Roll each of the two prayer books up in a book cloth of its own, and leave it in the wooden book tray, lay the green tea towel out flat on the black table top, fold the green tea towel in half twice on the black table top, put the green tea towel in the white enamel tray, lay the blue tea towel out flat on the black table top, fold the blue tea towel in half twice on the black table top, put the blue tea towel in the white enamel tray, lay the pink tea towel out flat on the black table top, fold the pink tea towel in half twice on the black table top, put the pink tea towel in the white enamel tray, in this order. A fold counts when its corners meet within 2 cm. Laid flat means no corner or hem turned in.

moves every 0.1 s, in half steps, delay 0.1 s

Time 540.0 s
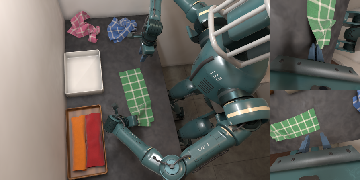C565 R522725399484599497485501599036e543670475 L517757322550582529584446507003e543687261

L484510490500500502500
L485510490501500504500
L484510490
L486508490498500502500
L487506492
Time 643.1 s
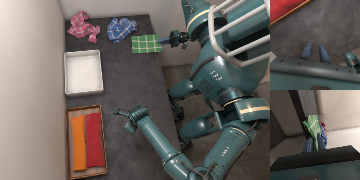C565 R550761452402514486486401498012e580689490 L513735314498599513552490585029e555657248

R500504500500500500497
R500504500
R500504500500500500497
R502504500
R502504500
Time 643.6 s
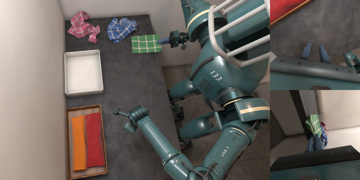C565 R550762452402514486486401498004e579691490 L513735314498599513552490585029e555657248

hold
hold
R500500500500500500507
hold
R500500500500500500490
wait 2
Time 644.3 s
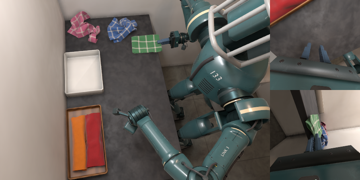C565 R550762452402514486486401498004e579691490 L513735314498599513552490585029e555657248

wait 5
R500498500499500496500
R498496500501500490500
R498496500502498484500
R498494500503498479500
R498494500503500477500
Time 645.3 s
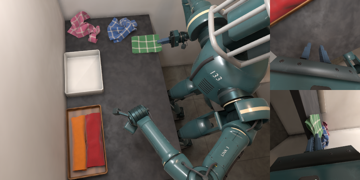C565 R550761452404525485475403496004e581683491 L513735314498599513552490585029e555657248

R498494498503500475500
R498494500503498475500
R498494500502498473500
R498494500502498473500
R498494500503498475500
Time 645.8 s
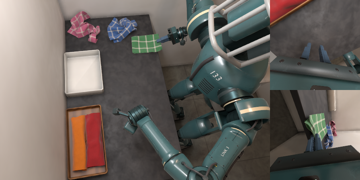C565 R549760452412545486455411494004e584667491 L513735314498599513552490585029e555657248

R498494500501500476500
R498496500500500474500
R496496501502498473500e523444489
R496496501502498471500
R496496501502498471500
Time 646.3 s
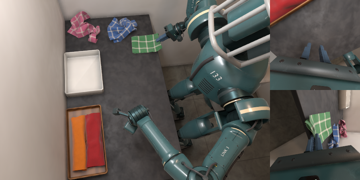C565 R548759452426565486435424492004e589652489 L513735314498599513552490585029e555657248

R496496501502498471500
R496496501500498470500
R496496501500498470500
R496496501500498474500
R496496501501498476500
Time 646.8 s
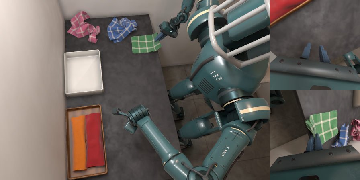C565 R547757452446583486417445489004e589642484 L513735314498599513552490585029e555657248

R498498502501498478500
R498498502501500480500
R496498503500500484500
R498498500500500488500
hold
